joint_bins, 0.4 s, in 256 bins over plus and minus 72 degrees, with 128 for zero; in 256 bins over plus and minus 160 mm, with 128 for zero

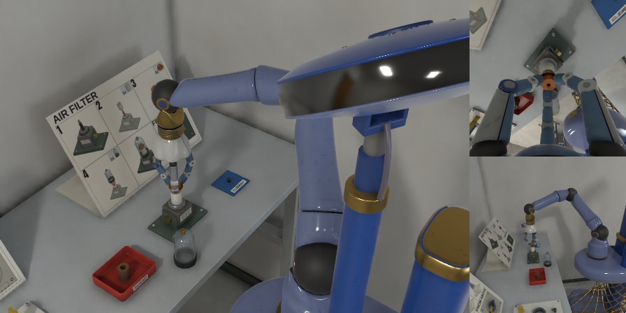R joints 58 46 71 95 -44 73 -171, 522 -95 138, -1 1 -100, -98 -21 0, 20, tips 0 -16 147, 17 10 146, -16 9 147. Torso joints 460. Base. Camera -275 736 1138, 46 -63 -63, -81 -59 0

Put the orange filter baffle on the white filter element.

127 129 127 128 127 127 128 9 128 128 128 128 128 128 128 128 128 128 128 128 128
